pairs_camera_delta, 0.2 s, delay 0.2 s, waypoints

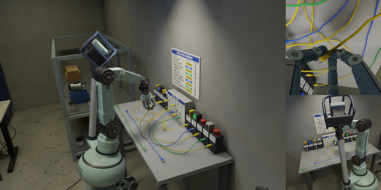R 48 105 1873, 19 81 55, -95 0 32, 5, tips 0 -22 145, 2 0 146, -7 2 147. Base. Camera 937, -7 -93 -37

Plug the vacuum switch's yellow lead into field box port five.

position x=+56 y=+3 z=-29 rotation rx=+0.8 ry=+15.7 rz=+6.0 grip=+33 thumb thumb_x=+0 thumb_y=+27 thumb_z=-15 index index_x=-33 index_y=-18 index_z=-35 middle middle_x=+38 middle_y=-20 middle_z=-37 | base forward=+0 left=+1 turn_left=+0.0
